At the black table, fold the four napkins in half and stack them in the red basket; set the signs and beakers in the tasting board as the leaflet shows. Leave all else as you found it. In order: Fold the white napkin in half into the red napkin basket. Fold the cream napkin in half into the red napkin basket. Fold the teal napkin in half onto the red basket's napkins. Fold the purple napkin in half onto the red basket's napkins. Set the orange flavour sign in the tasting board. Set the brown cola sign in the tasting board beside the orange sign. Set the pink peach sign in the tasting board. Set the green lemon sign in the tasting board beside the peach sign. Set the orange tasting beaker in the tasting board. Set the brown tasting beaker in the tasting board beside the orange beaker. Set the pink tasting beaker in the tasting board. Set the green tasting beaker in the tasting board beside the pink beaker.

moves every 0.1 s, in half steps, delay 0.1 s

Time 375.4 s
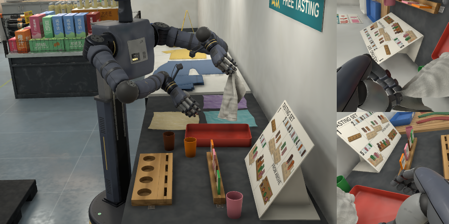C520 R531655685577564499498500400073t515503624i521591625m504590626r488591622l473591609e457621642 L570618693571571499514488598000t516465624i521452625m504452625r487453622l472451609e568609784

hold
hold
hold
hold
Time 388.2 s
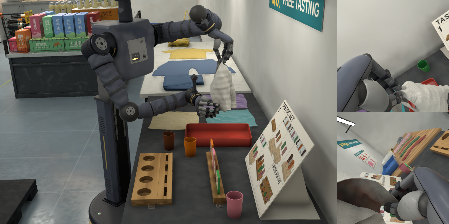C520 R551645658582500443443500418000t515538626i522551626m504550627r488549621l472550610e453657682 L559598671501600500400501500000t517465624i521452625m504452625r487453622l472451609e555571746

Rt501514495i499492497m501494497
Rt502520492i498488495m501493496
Rt502522491i498487495m501492496
Ri498488495
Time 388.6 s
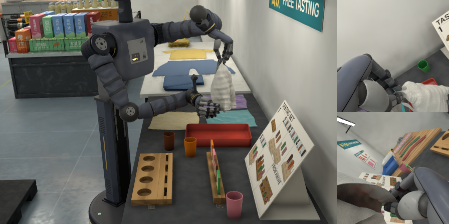C520 R551645658582500443443500418000t515540625i522550626m504549627r488547621l472549609e453657682 L559598671501600500400501500000t517465624i521452625m504452625r487453622l472451609e555571746

hold
hold
hold
Rt502521492
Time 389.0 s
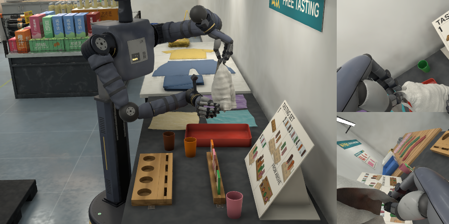C520 R551645658582500443443500418000t515540625i522549625m504549627r488547621l472549609e453657682 L559598671501600500400501500000t517465624i521452625m504452625r487453622l472451609e555571746

hold
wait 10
R497498500 L501500502e501492504
R497496500498500504500 L502502503497502500500e505486514
R494492499497500510500 L503504508496504501500
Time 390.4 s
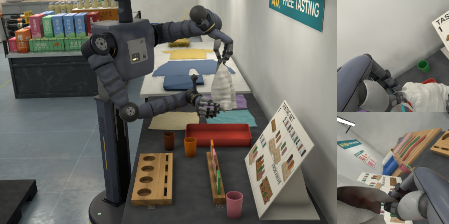C520 R551645658582500443443500418000t515540625i522549625m504549627r488547621l472549609e453657682 L559598671501600500400501500000t517465624i521452625m504452625r487453622l472451609e555570746

R493488498498498514500 L506506511494506499500
R489484496497498520500 L508508514494510499500
R488482494497498525500 L511510517492512499500
R487478493497498525500 L510512520492512499500
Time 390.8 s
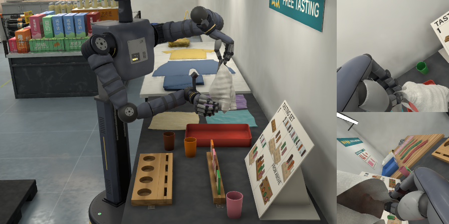C520 R550643657582508444444492417000t515540625i522549625m504549627r488547621l472549609e451657680 L561599672501600496400501505000t517465624i521452625m504452625r487453622l472451609e558570751

R486478495497496525500 L510512520490512500500
R488478497495496526500 L510512520490510500500
R489478496494496525500 L509514518490510500500
R489476496496494524500e499490476 L509512515489512499500
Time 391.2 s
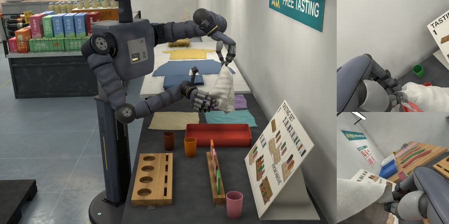C520 R547639656581523445449480416000t515540625i522549625m504549627r488547621l472549609e449657677 L563602676501599489401502513000t517465624i521452625m504452625r487453622l472451609e563574759

R489476496496494524500 L511512517489512499500
R490476497494494525500 L509514518490510500500
R490476497494492525500 L509514518490510500500
R490476497494492525500 L508514517490510500500
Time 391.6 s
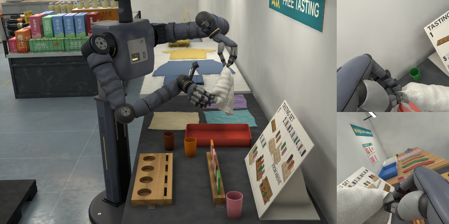C520 R544635655578535448458468415000t515540625i522549625m504549626r488547621l472549609e449655672 L565605680500598481402504521000t517465624i521452625m504452625r487453622l472451609e567578768

R490476497496492524500 L507512515488510501500
R493474498496492524500 L507512515488510501500
R493474498494492525500 L508514517488510501500
R494474499493490523500 L507514515488510501500
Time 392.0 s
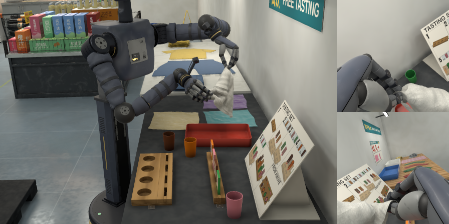C520 R542630655573548451470459414000t514540625i522549625m504549626r488547621l472549609e449653668 L567607683498596473404505528000t517465624i521452625m504452625r487453622l472451609e570583777

R497474500493488523500e506480472 L505514516487510503500
R497474500493488523500e506478472 L504514515487510503500
R496472498493488521500e509478475 L504516515487508503500
R497472500493488521500 L503516513487508503500
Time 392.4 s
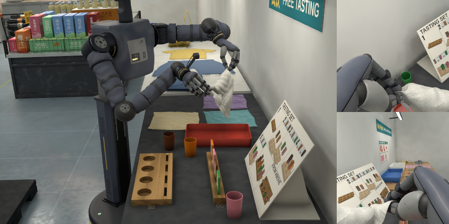C520 R541625655568558454485450415000t514540625i522549625m504549626r488547621l472549609e451649663 L568610686494593465406507534000t517465624i521452625m504452625r487453622l472451609e571587787

R500472500492486522500 L501516512486508505500
R501470502492486522500 L501516512486508505500
R500470503493486521500 L501516512485508504500e496512541
R501470504495484519500 L501514512485508504500e495510539
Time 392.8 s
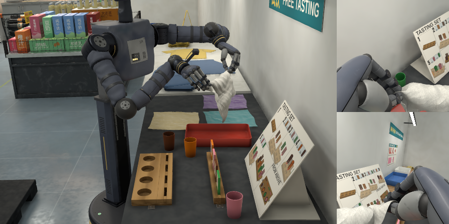C520 R541619655562566457502444417000t514540625i522549625m504549627r488547621l472549609e453644659 L568614688488589456408507539000t517465624i521452625m504452625r487453622l472451609e571592795

R502472506493484518500 L500514510486506505500e495516539
R503472510493484518500 L500516510486506505500
R503472510495482519500 L499516508486506505500
R503472513495482519500 L499514508486506505500
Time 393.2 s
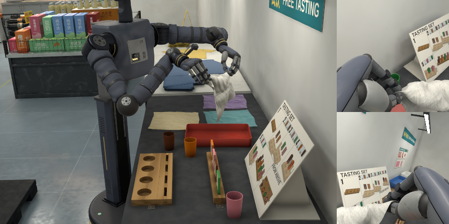C520 R541613657557572461519442421000t514540625i522549625m504549627r488547621l472549609e455639655 L568617690483584448410509543000t517465624i521452625m504452625r487453622l472451609e570595804

R504472515495482516500 L499514508486506505500
R505472516495480516500 L499514508486506505500
R504474515495480516500 L499514508486506505500
R505474516497480515500 L498512507488506507500
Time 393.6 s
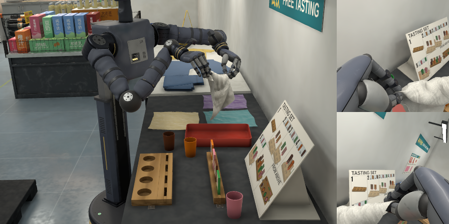C520 R542608660552578466538443427000t514540625i522548625m504549627r488547621l472549609e459634653 L568620691477577441412509546000t517465624i521452625m504452625r487453622l472451609e568599811

R506474518497480515500e518470491 L498514507489506506500
R506474518497480515500e519464488 L498514507488504504500
R508472517497480515500e517456482 L496512505486504505500
R509472518497480515500e514450479 L495512504488504507500
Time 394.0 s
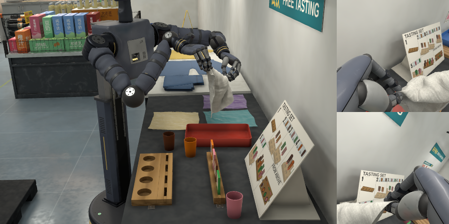C520 R543602664547583471555446436000t514540625i522548625m504549627r488547621l472549609e462628650 L567622692472571435413510549000t517465624i521452625m504452625r487453622l472451609e566602816

R507474519497480515500e515456486 L496514505488504507500
R507476519498480514500e515464493 L495514504488504507500
R509474521498480514500e515460491 L495514504488504507500
R508476517499482511500e510460487 L497510502491504507500
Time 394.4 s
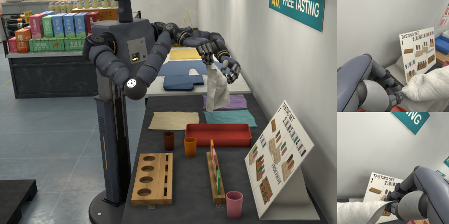C520 R545597668541588475569452446000t514540625i522548625m504549627r488547621l472549609e466618647 L566625693466563430414510551000t517465624i521452625m504452625r487453622l472451609e564604820

R507482512499484508500e504468489 L497508502492502506500
R503488508499490506500e504480495 L496506501495502504500
R501494504500494503500e502490499
L500502500498500501500
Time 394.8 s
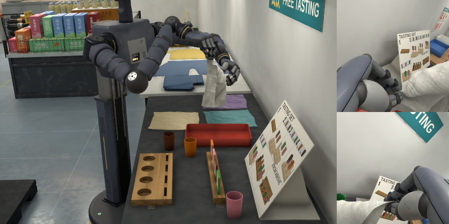C520 R546593671538590479578457454000t514540625i522548625m504549627r488547621l472549609e467611645 L565627694462557427415510552000t517465624i521452625m504452625r487453622l472451609e563606822

hold
R500500500 L500500500
hold
R500498500
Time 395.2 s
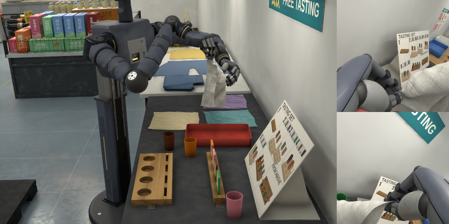C520 R546593671537590479579457456000t514540625i522548625m504549627r488547621l472549609e467611645 L565627694462556427415509552000t517465624i521452625m504452625r487453622l472451609e563606822

hold
hold
R500498500
hold
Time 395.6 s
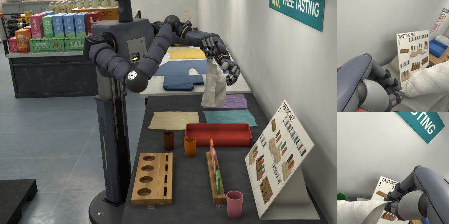C520 R546593671538590479579457455000t514540625i522548625m504549627r488547621l472549609e467611645 L565627694462556427415509552000t517465624i521452625m504452625r487453622l472451609e563606822

hold
hold
hold
hold
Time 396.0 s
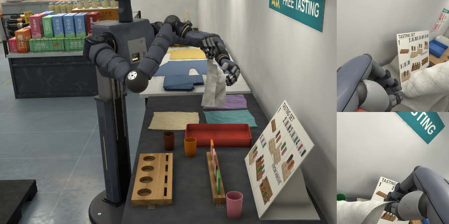C520 R546593671538590479579457455000t514540625i522548625m504549627r488547621l472549609e467611645 L565627693462556427415509552000t517465624i521452625m504452625r487453622l472451609e563606822

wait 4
Lt500487496i499508497m500503498r500498500l500498500
Lt499499499i500494501m499490501r499487502l497491502
Lt499516501i501475503m499475502r498472501l498473502
Lt499524501i500467501m500472501r499471500l499471500
Li500471499m501475499r501481499l503475498
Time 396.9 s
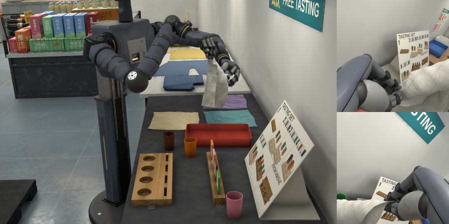C520 R546593671538590479579457455000t514540625i522548625m504549627r488547621l472549609e467611645 L565627693462556427415509552009t516468624i521446627m503441626r486439624l469440612e563606822

Lr502491499
Lm500494499r501494499
hold
hold
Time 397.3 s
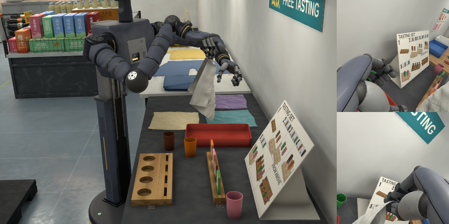C520 R546593671538590479579457455000t514540625i522548625m504549627r488547621l472549609e467611645 L565627693462556427415509552057t515489625i521418626m504417625r487419622l472415610e563606822

hold
hold
hold
hold
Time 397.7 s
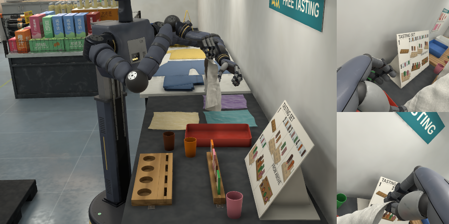C520 R546593671538590479579457455000t514540625i522548625m504549627r488547621l472549609e467611645 L565627693462556427415509552057t515489625i521417626m504417625r487416622l472415610e563606822

hold
hold
L501502502
L504504505
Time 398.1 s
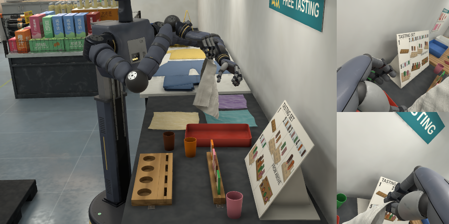C520 R546593671538590479579457455000t514540625i522548625m504549627r488547621l472549609e467611645 L565627693462556427415509552057t515489625i521417626m504417625r487416622l472415610e563606822

L507506509497500500500
L510508513496500501500
L511512514494502502500
L510514513494502505500
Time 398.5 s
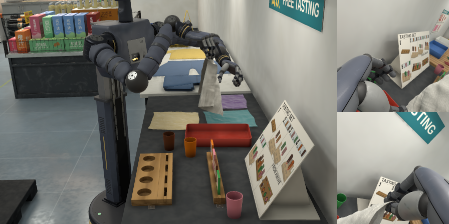C520 R546593671538590479579457455000t514540625i522548625m504549627r488547621l472549609e467611645 L567628695462555426415510552057t515489625i521417626m504417625r487416622l472415610e562606824

L510518513494502505500
L510520510494502505500
L510520510495504506500
L507520509495504506500
